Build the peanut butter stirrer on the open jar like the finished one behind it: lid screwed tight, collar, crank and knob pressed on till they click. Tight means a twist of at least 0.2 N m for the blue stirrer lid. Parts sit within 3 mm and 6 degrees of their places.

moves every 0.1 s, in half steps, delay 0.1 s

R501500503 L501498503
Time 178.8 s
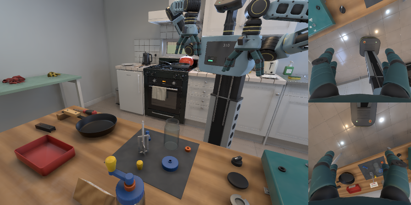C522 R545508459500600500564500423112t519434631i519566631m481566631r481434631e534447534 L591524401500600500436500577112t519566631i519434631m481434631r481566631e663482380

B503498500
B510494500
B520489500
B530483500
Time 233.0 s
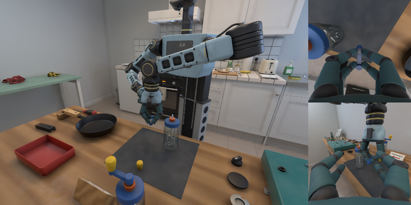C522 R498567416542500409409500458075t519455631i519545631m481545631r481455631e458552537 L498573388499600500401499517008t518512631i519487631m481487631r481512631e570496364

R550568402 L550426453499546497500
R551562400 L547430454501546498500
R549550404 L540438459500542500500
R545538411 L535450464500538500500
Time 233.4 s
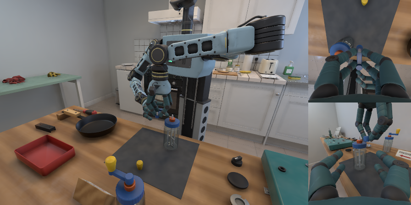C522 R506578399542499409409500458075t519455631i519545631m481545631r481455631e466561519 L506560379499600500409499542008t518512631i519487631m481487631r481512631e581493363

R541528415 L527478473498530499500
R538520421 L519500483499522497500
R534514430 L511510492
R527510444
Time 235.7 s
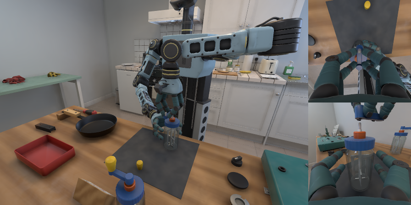C522 R516585379542500409409500458075t519455631i519545631m481545631r481455631e476563500 L513560372500600500419500558008t518512630i519487631m481487631r481512631e589495363

L501508503
L500508504
L501510503i499519491m499518492r499482492
L501510503
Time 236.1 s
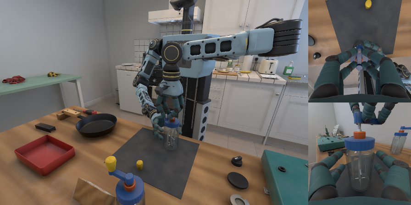C522 R516585379542500409409500458075t519455631i519545631m481545631r481455631e476563500 L513561372500600500419500558008t518512630i519487631m481487631r481512631e589496363

L501510503i499519491m499518492r499482492
Li499519491m499518492r499482492
Li499519491m499518492r499482492
L500500504i499519491m499518492r499482492
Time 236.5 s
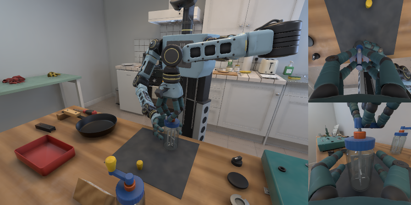C522 R516585379542500409409500458075t519455631i519545631m481545631r481455631e476563500 L513563372500600500419500558008t518512630i519487631m481487631r481512631e588496363

Li499519491m499518492r499482492
Li499519491m499518492r499482492
Li499519491m499518492r499482492
Lt501494498i499510496m499510496r499491496
L501498503t500499500i500499500m500500501r500501500
Lt500502500i500498500m500498500r500502500
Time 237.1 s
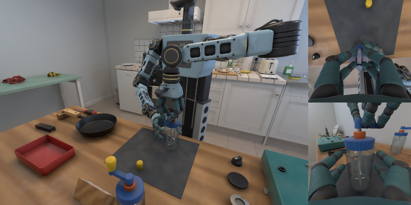C522 R516585379542500409409500458075t519455631i519545631m481545631r481455631e476563500 L513563372500600500419500558009t518512631i519486631m481486632r481513631e588496363

Lt500504500i500496500m500496500r500504500
L502490505496500503500t500507500i500494500m500494499r500506500
L505478509492500507500t500507500i500494500r500506500e512488503
L507470512488500510500t500504500i500497500m500497499r500504500
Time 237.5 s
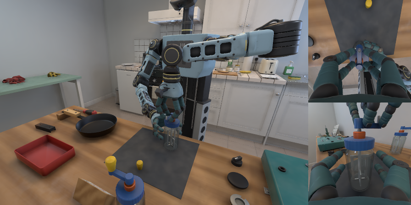C522 R516585379542500409409500458075t519455631i519545631m481545631r481455631e476563500 L514562372499600498419500558021t518518631i519481631m481480631r481519631e589496364

L507472512487500509500
R501498503 L504480511490500506500
L501488507494500504500
hold
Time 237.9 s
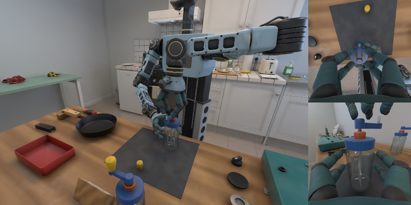C522 R516584379542500409409500458075t519455631i519545631m481545631r481455631e476562500 L514558374494600492419500558024t518520631i519480631m481480631r481520631e592494364

L501498503
hold
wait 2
Lt500496500i500505500m500504500r500495500
L498502504
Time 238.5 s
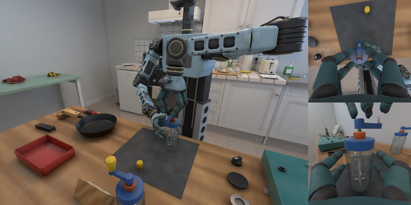C522 R516584379542500409409500458075t519455631i519545631m481545631r481455631e476562500 L514558373494599492419500558024t518520631i519480631m481480631r481520631e592494364

Lt500496500i500505500m500504500r500495500
L501502503t500496500i500505500m500504500r500495500
Lt500496500i500505500m500504500r500495500
L501500503t500496500i500505500m500504500r500495500
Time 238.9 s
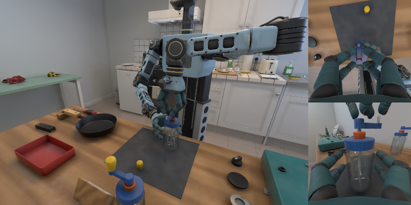C522 R516584379542500409409500458075t519455631i519545631m481545631r481455631e476562500 L514558373494599492419500558012t518514631i519486631m481484631r481514631e592495364

L501500503t500496500i500505500m500504500r500495500
Lt500496500i500505500m500504500r500495500
L501502503t500496500i500505500m500504500r500495500
L500504504t500496500i500505500m500504500r500495500
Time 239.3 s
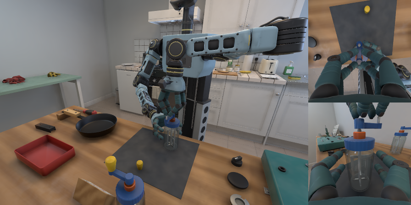C522 R516584379542500409409500458075t519455631i519545631m481545631r481455631e476562500 L514559373494599492419500558002t518510631i519492631m481489631r481509631e592495364

L500512504t500496500m500504500r500496500
L501520503t500496500m500504500
L501528503t500495498i500509496m500508497r500491496
L501534503t500498498i500506497m500505498r500495497
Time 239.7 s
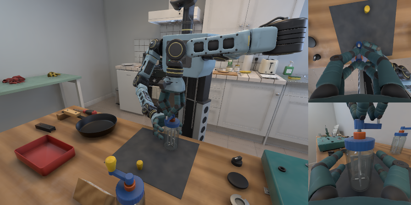C522 R516584379542500409409500458075t519455631i519545631m481545631r481455631e476562500 L514559374494599492419500558000t518507631i519493632m481490631r481506631e592495364

L502534501r500495498
L502532501
L502518501
L502506501
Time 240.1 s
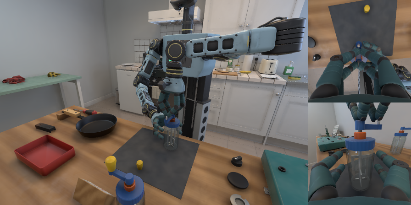C522 R516584379542500409409500458075t519455631i519545631m481545631r481455631e477562500 L514560374494600492419500558000t518507631i519495631m481489630r481506630e591495364

L504494502
L504486502
L504486502
Lt500498499i500504498
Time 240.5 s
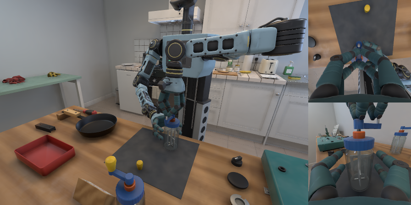C522 R516585378542500409409500458075t519455631i519545631m481545631r481455631e476563500 L514559373494600492419500558000t518507631i519495631m481491630r481505631e592495364

hold
hold
L498498504
hold
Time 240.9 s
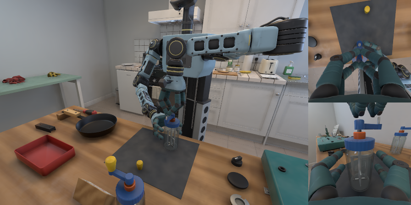C522 R516584379542500409409500458075t519455631i519545631m481545631r481455631e476562500 L514558374494599492419500558000t518508630i519495631m481492630r481505631e593495364

Lt500501500i500500499m500501499r500499499
L501496503t500512501i500488501m500490501r500512501
L501488503504500497500t500524501i500474501m500478501r500525501
L499476502510500494500t500525500i500471500m500475500r500528500
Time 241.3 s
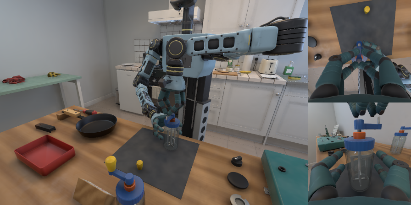C522 R516584379542500409409500458075t519455631i519545631m481545631r481455631e476562500 L514557373494600492419500558017t518519632i519485632m481484631r481514631e592495364

L485476490513502491500m500481500
L460488467512504490500i500490499
L436508444508504493500r500505500e427492495
L419528429504504497500i500499500e412496497
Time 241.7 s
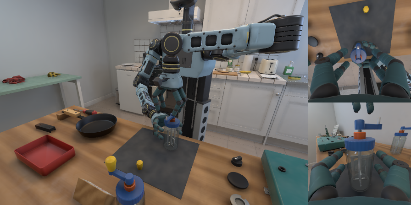C522 R516584379542500409409500458075t519455631i519545631m481545631r481455631e476562500 L509555369500600500420500559054t518535631i519465631m481466631r481534631e585493363

L412542424500506500500
L412552424499506502500
L424568432499506502500
L438588445497506501500
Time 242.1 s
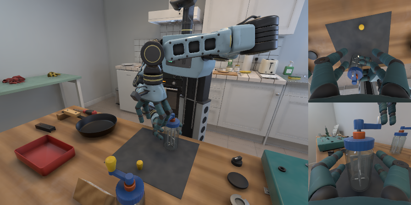C522 R516584378542500409409500458075t519455631i519545631m481545631r481455631e476563500 L494564356501600501421500562054t518535631i519465631m481465631r481535631e569496364

L457606461496506503500
L477616480
L492608494496504503500
L500588500
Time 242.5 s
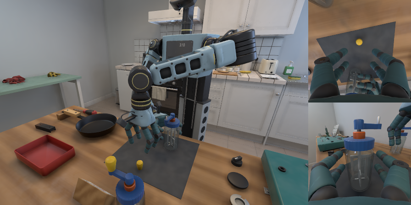C522 R516585378542500409409500458075t519455631i519545631m481545631r481455631e476563500 L489582351500600501423500564054t518535631i519465631m481465631r481535631e560504365

L501558503
L501530503
hold
hold
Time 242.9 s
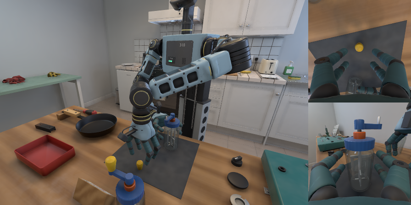C522 R516584379542500409409500458075t519455631i519545631m481545631r481455631e476563500 L489589350500600500424500565054t518535631i519465631m481465631r481535631e559508366

hold
hold
L503520504t500488500i500512500m500512500r500488500
L503538504
L503540504t500488500i500512500m500512500r500488500
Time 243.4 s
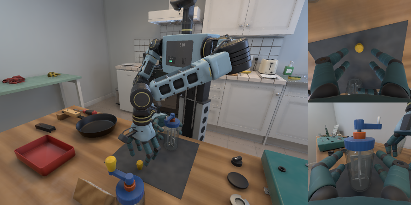C522 R516584379542500409409500458075t519455631i519545631m481545631r481455631e476563500 L489593351500600500424500565039t518527631i519472631m481472631r481528632e559509366

L501526503500500500500t500491500i500509500m500509500r500491500
Lt500496499i500506498m500507498r500493498
Lt500496500i500505500m500505500r500495500
Li500504499m500504499r500496499
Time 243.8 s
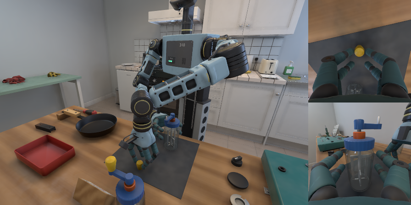C522 R516584378542500409409500458075t519455631i519545631m481545631r481455631e476563500 L489596351500600500424500565023t518520631i519481630m481481631r481519631e558511367

Lt500495499i500508498m500507498r500492498
Lt500494498i500509497m500508497r500491497
Lt500493498i500510497m500508497r500492497
hold
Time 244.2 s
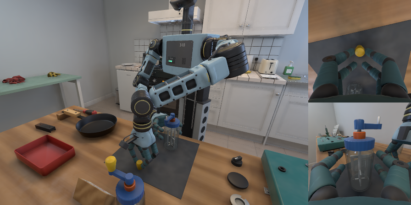C522 R516585379542500409409500458075t519455631i519545631m481545631r481455631e476563500 L489596351500600500424500565019t518518631i519482630m481489628r481511628e558511367

L501496503
L501476503r500499500
L501450503m500501500
L501416503500498500500
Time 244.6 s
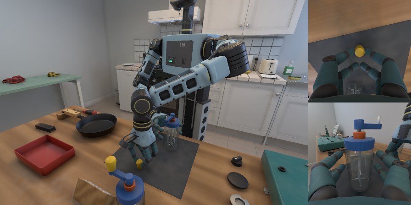C522 R516584378542500409409500458075t519455631i519545631m481545631r481455631e476563500 L489593351500600500424500565019t518518631i519482631m481491627r481509628e559509366

Re498498499 L502392505e517448493
L509376513500496500500
L523372522
L542378538501494498500
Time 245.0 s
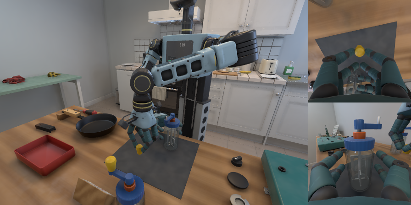C522 R516584379542500409409500458075t519455631i519545631m481545631r481455631e476563500 L490574352499600500423500563019t518518631i519482631m481492628r481509628e564500365

L559388553501494498500
L572402566501494498500
L580414574501494498500
L584426579
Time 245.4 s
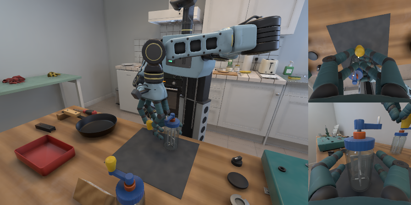C522 R516584379542500409409500458075t519455631i519545631m481545631r481455631e476562500 L501556361499600499420499561019t518518631i519482631m481492628r481509628e578493363

L581438575501496498500e573480506
L563468557502496496500e553490506
L541498540
L521512521
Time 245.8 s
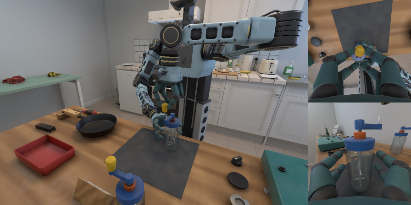C522 R516584379542500409409500458075t519455631i519545631m481545631r481455631e476563500 L513549371499600499419500559019t518518631i519482631m481492628r481509628e589491364

hold
hold
hold
hold
hold
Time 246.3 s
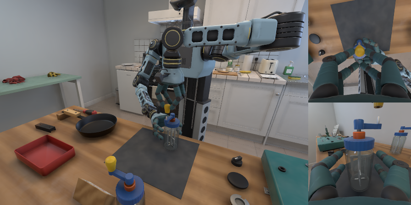C522 R516584378542500409409500458075t519455631i519545631m481545631r481455631e476563500 L514551372500600500419500559019t518518631i519482631m481492628r481509628e589492364

L496508498
L494516495
L495518496
L498512499
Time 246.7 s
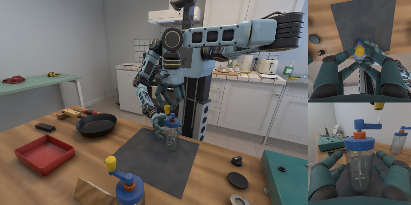C522 R516584379542500409409500458075t519455631i519545631m481545631r481455631e476563500 L513552372500600500419500559019t518518631i519482631m481492628r481509628e589492364

L499508502499500502500
L501506503
L501508503
L501508503
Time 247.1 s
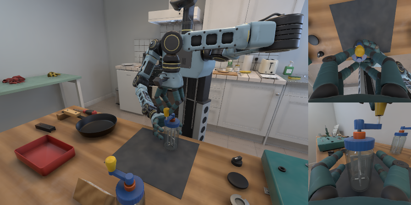C522 R516584379542500409409500458075t519455631i519545631m481545631r481455631e476563500 L513554371500600500419500559019t518518631i519482631m481492628r481509628e589493364

hold
hold
L500500504
hold
